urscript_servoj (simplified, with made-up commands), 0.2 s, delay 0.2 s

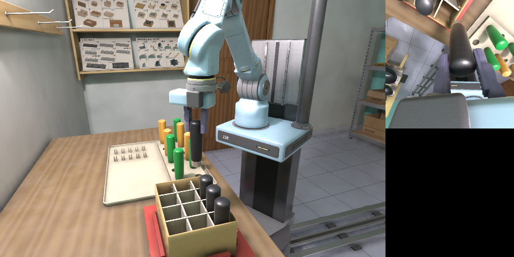R joints -4 36 23 86 -35 72 -5, 592 175 237, 0 0 -100, 26 -97 0, 30. Torso joints 515. Camera 996 536 427, -68 -66 -33, -69 72 -2
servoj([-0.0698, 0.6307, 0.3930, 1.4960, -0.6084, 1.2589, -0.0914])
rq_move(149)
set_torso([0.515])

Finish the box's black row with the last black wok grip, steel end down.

servoj([-0.1174, 0.6920, 0.3818, 1.4472, -0.6180, 1.2401, -0.0498])
rq_move(169)
